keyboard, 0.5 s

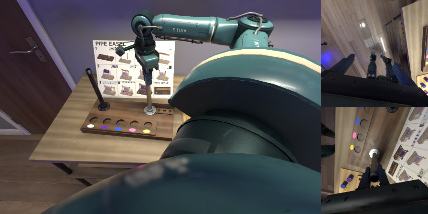R -52 359 469, -1 100 0, -45 0 89, 20. L -388 246 -33, 0 100 0, 56 0 83, 110. Base. Head -56 48. Camera 582, 0 74 67, 100 0 0

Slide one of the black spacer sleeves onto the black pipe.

R> z14
